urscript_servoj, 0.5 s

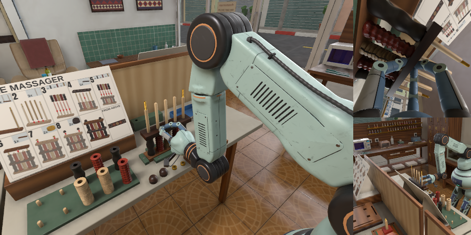R joints -3 47 135 3 -99 0, 528 20 948, 100 0 -1, 1 1 100, 12, tips 0 -20 146, 8 9 143, -7 8 143. Torso joints 268. Base. Camera 31 322 1360, 69 -50 -53, -59 -80 -2
servoj([-0.0596, 0.8119, 2.3603, 0.0579, -1.7337, -0.0054])
rq_move(233)
set_thumb([0.000, -0.020, 0.146])
set_index([0.008, 0.009, 0.143])
set_middle([-0.007, 0.008, 0.143])
set_torso([0.268])
set_base([0.000, 0.000, 0.0000])

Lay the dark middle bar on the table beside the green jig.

servoj([-0.0601, 0.7478, 2.3893, 0.0581, -1.6987, -0.0078])
rq_move(255)
set_thumb([0.000, -0.002, 0.137])
set_index([0.008, -0.005, 0.139])
set_middle([-0.006, -0.005, 0.139])
